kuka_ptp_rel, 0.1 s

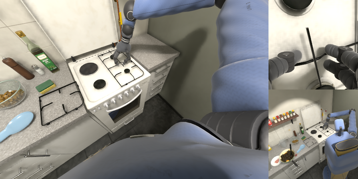R joints 110 36 -112 106 -59 17 70, 765 -81 21, 2 30 -95, -6 95 30, 39, tips 0 -32 177, 15 29 178, -15 30 178. Torso joints 589. Base. Camera 126 -24 514, 55 -15 -82, -27 -96 0

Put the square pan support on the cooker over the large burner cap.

PTP_REL {A1 0.98, A2 -0.24, A3 0.61, A4 0.43, A5 -0.81, A6 0.63, A7 -0.22}
GRIP(30.2)
SET_middle({middle_x 0.0, middle_y -1.6, middle_z -0.8})
